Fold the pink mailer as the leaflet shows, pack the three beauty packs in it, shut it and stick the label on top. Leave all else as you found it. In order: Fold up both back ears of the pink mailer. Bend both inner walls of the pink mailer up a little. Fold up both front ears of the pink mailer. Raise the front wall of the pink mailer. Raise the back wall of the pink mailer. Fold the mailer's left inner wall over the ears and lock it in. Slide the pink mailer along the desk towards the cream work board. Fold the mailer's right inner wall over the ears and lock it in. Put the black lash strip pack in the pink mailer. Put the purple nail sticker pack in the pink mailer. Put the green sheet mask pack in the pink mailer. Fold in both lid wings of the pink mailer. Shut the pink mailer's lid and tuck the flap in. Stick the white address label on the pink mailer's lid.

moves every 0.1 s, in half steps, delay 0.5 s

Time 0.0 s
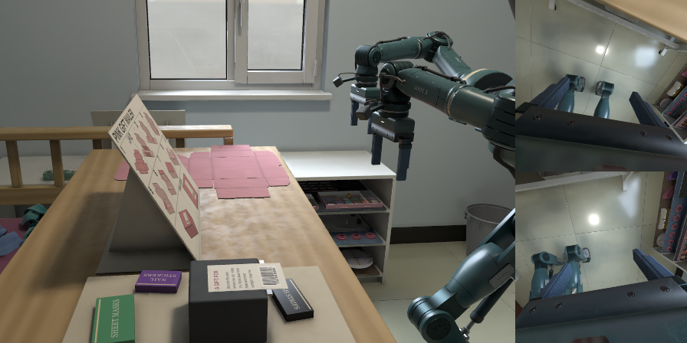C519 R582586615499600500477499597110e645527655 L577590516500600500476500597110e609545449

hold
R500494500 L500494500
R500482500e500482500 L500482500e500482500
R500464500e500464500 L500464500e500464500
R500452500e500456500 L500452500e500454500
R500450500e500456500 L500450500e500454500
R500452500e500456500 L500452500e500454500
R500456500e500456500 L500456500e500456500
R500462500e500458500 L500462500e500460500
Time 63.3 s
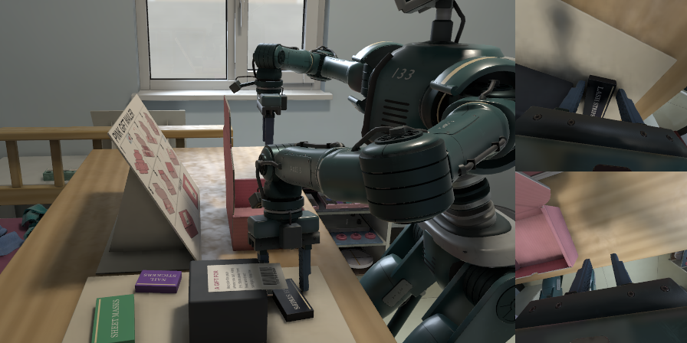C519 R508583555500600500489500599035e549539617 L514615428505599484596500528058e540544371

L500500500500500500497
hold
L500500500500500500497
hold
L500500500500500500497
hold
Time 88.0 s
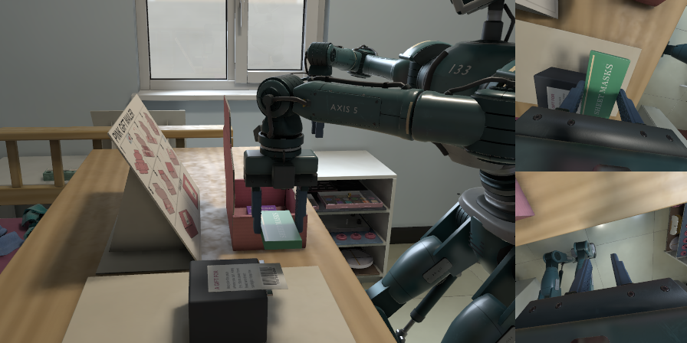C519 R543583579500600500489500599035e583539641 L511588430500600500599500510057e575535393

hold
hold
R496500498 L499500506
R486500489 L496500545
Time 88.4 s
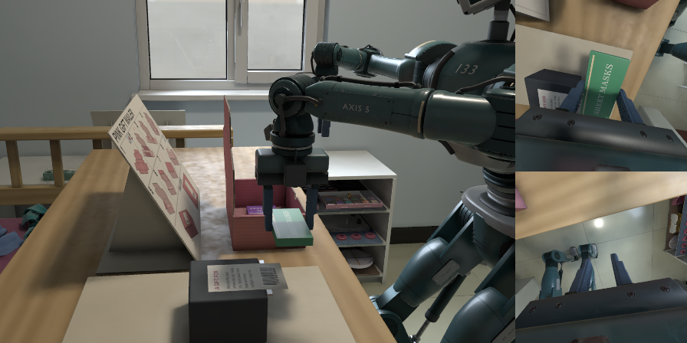C519 R547583581500600500489500599035e588539644 L515589433500600500599500510057e580535396

R474500476 L491502582
R467502473 L489502601
R467502473 L490502604e451494550
R467500471 L490500602e451492556
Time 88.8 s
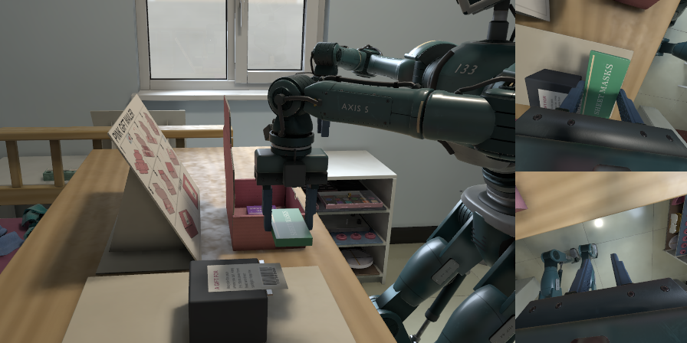C519 R547583581500600500489500599035e587539644 L515589433500600500599499510057e580535396

R467500471 L489500601e454496558
R465500472 L488502603e452500566
R467500473 L489504601e459498567
R467500473 L490502602
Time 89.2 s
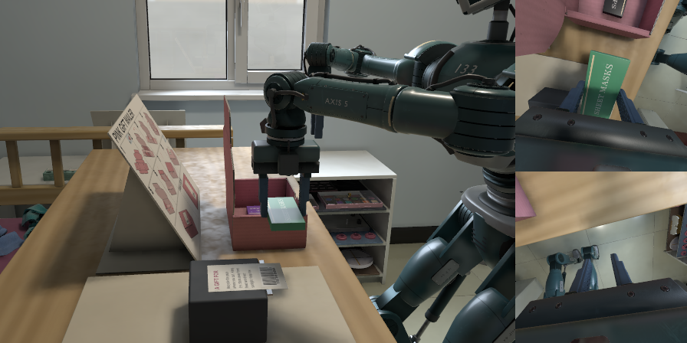C519 R541583577500600500489500599035e581539641 L513589451501600500599499510057e573535403

R467500471 L490502602
R467500471 L490510599
R467500473 L489522592
R467500473 L490544566
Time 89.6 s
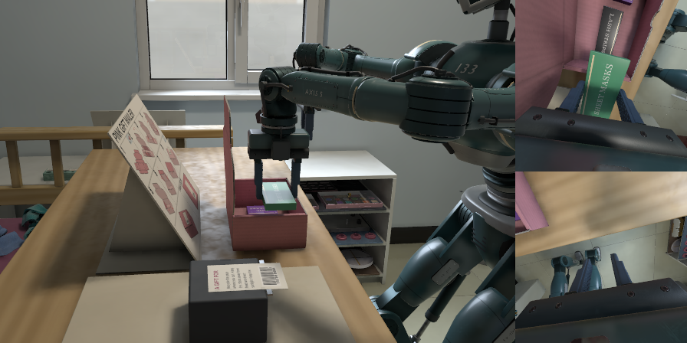C519 R534583570501600500489500599035e572539635 L511589474501600500599499510057e562534416

R467500471 L491568536e489532537
R467500471 L491582514e495532520
R467500471499502502500 L492580503e500538509
R467500473 L497562501e499534506
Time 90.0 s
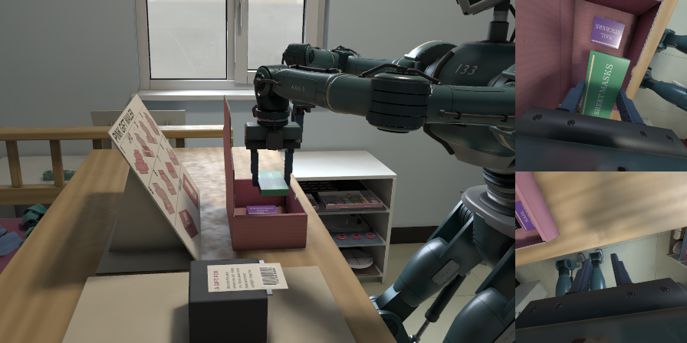C519 R526583564501600500489500599035e564539629 L509591496501600500599499510057e554535434

R468500474e475498468 L498538499
R481502484e485494480 L501518498
R492498494e494494490
hold
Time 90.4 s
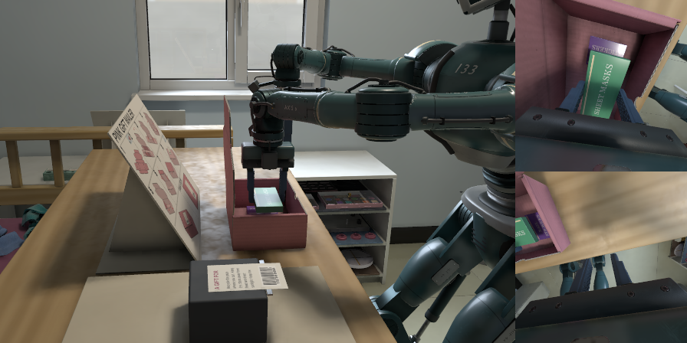C519 R520583559501600500489500599035e557539623 L507604503501600500599499510057e551541444

R500498500500500500500
R502500501
hold
L498500499
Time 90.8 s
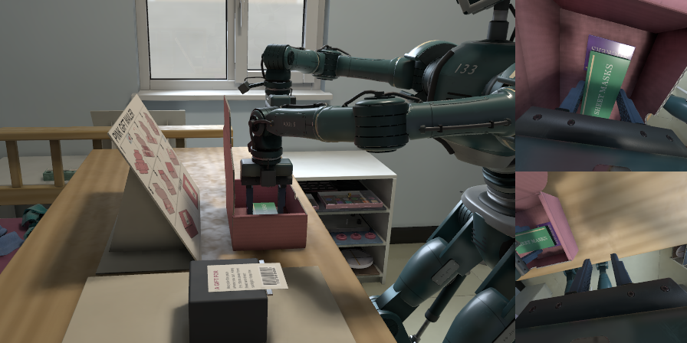C519 R513584554500600500490500600035e552538617 L507614503500600500599500510057e551546445

hold
hold
L500500500
hold
hold
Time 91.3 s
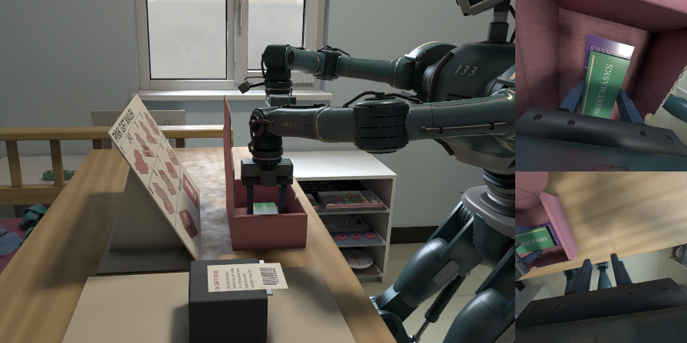C519 R514583554500600500490500600035e552538617 L507614503500600500599500510057e551546444

L500500500499500502511
hold
L500500500500500500500
hold
L500500500
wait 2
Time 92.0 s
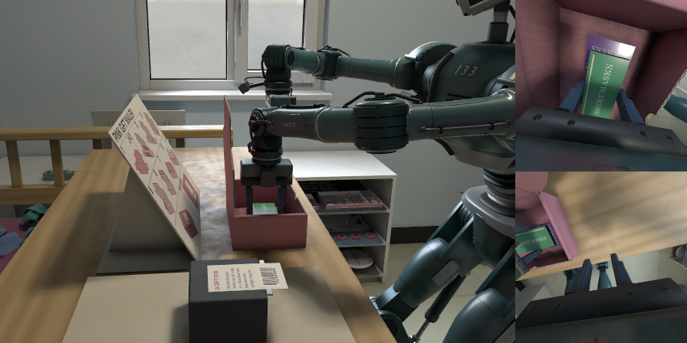C519 R514584554500600500490500600035e552538617 L507614503500600500599500510060e551546444

R490492497492478507500 L503454499
R482484496483456512500 L505410498500500500497
R481480498480448515500 L509394486504500500500
R481480498479448516503 L510404469509502500493
R480480495480448515500 L510422443517500502500e526466419
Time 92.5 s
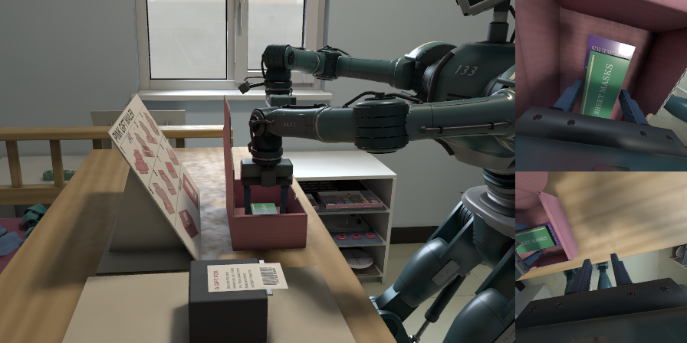C519 R514584554500600500490500600035e552538617 L507614503500600500599500510068e551546444

R481480493480448515500 L511442423524500501494
R481480493480450515500 L510456411529500501500
R480480495480450515500 L511462408530500501494
R478480496479448516500 L511460408530500503500
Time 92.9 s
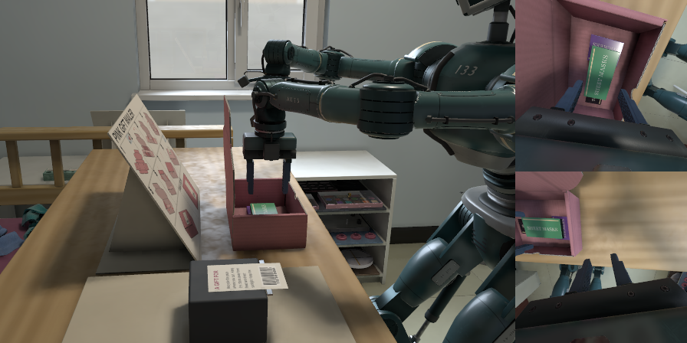C519 R510580553493599487460509591035e555539620 L508596501500600502599500510061e552539441

R475480492479448516500 L511460408528500502494e567510417
R469480491481448515500 L506460410529500501500e561504434
R461478488481448515500 L494460412530500501500
R447480485480450515500 L460462432530500501500
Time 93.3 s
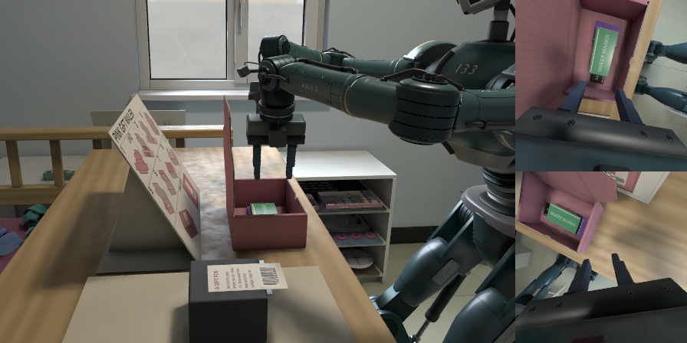C519 R506576552491594469427515567038e558541624 L510583484498598521599500510050e560535420

R432480480481452515500e458500444 L428466456528500502500
R422484478484458514500e449488426 L409478485521500502500
R420486477486464511500 L407484499515500501497
R445492485492478507500 L435490506509500500500
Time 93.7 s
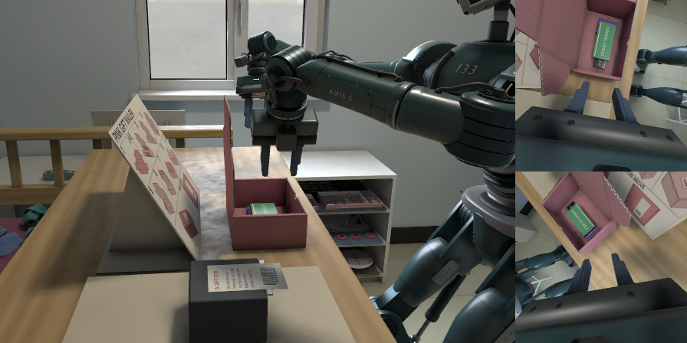C519 R500571551496588452406512531038e558543624 L512574464496591542599499510042e574538402

R478498494 L473498505
R497498501499500502500
L499498502499498502500
hold
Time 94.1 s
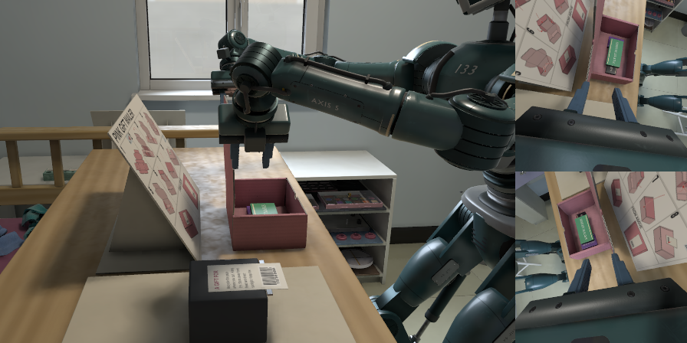C519 R485567546506580440400504497038e549543612 L496568456496581559600498510042e571539404

hold
R500500500
hold
hold
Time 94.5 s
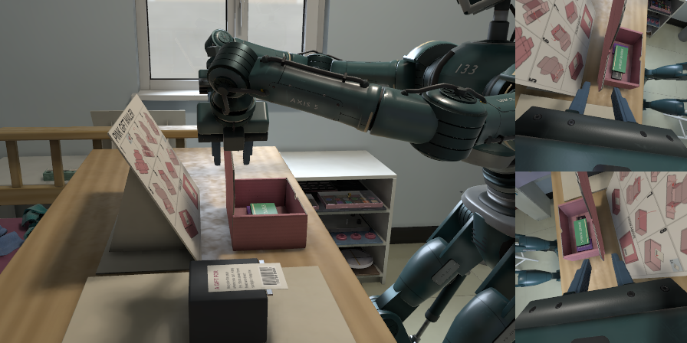C519 R480566545508578438401502490038e544542603 L490567456496579561600498510039e565538412

hold
R502514487 L499516511500500500497
R502530477500500500494 L498532523500500500492
R504536473 L498536528
R503532475500500500488 L499532526500500500494
R503532475 L499530526
R504530478 L498528523
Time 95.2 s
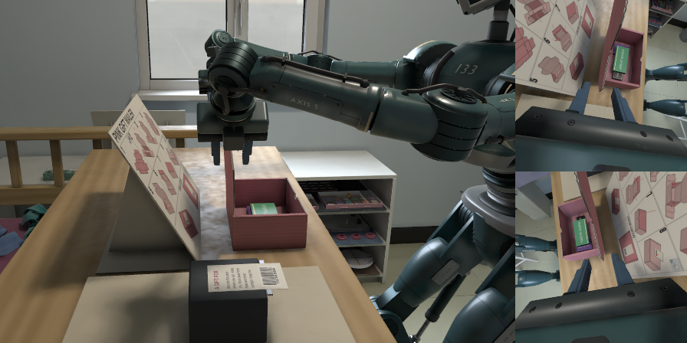C519 R480567545508579439401502490038e544542603 L490567456495579561599499510039e565538412

R502518487 L498518513
hold
L500500500
hold
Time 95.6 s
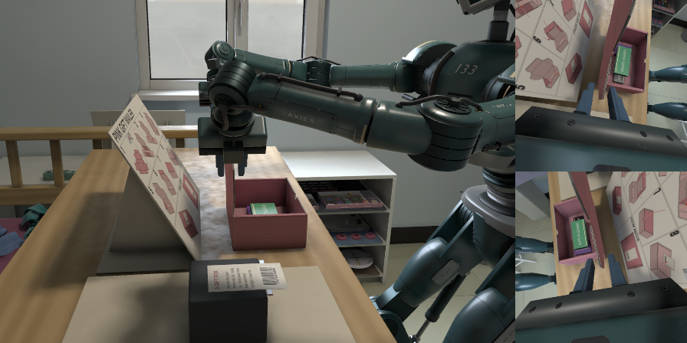C519 R480574539508579439401502490025e544546602 L490574462495579561599498510025e565542412

R500500500
hold
R500500500500500500495 L500500500500500500495
hold
R500500500500500500495 L500500500500500500495
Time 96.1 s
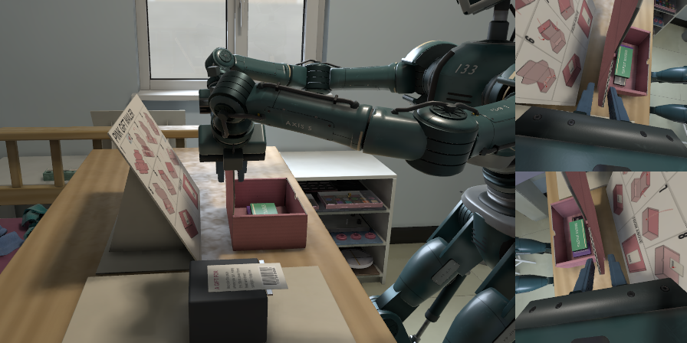C519 R481577537508579439401502490025e544548601 L489578465495579561599498510025e564544413

L500500500500500500495
R500500500500500500495 L500500500500500500495
L500500500500500500495
R500500500500500500497 L500500500500500500496
L500500500500500500497
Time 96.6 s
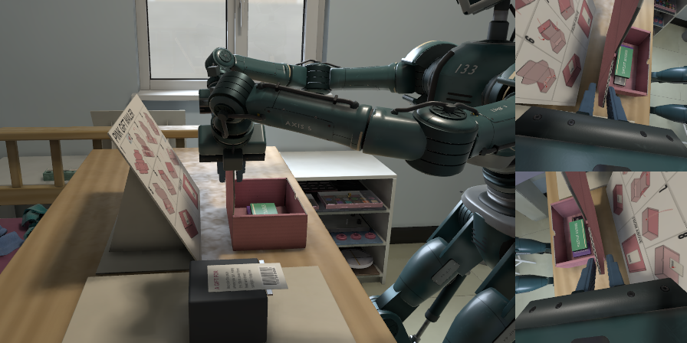C519 R481577537508579439401502490020e544548601 L489578465495579561599498510020e564544413

R500500500500500500497
L500500500500500500497
hold
hold
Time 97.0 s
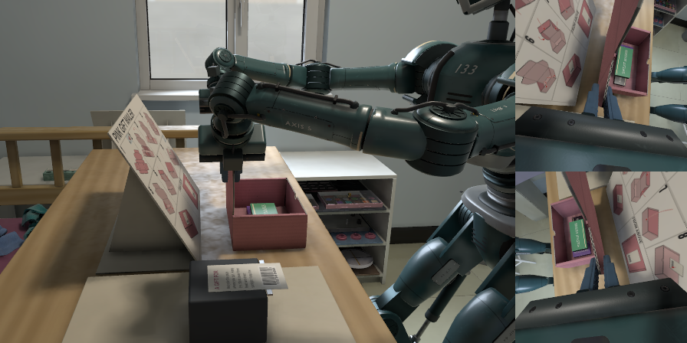C519 R481577537508579439401502490011e544548601 L489578465495579561599498510010e564544413

hold
R500500500500500500505
L500500500500500500505
hold
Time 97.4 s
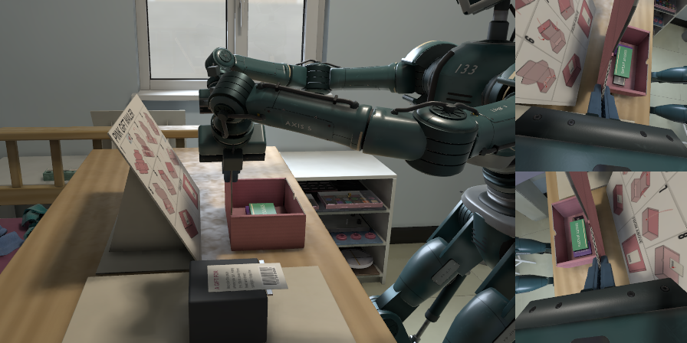C519 R481577537508579439401502490002e544548601 L489578465495579561599498510003e564544413

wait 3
R504500500502512501500 L503500499500488500500e513494482
R509500500502524501500 L508500502500476500500
R513500500500530500500 L512500503500470500500
R513502500501534498500 L512500503500466500500
R514500498501538498500e524496543 L513500504500462500500
R514500498501538498500 L514498507500462500500
R513502495501538498500 L512498508501462498500
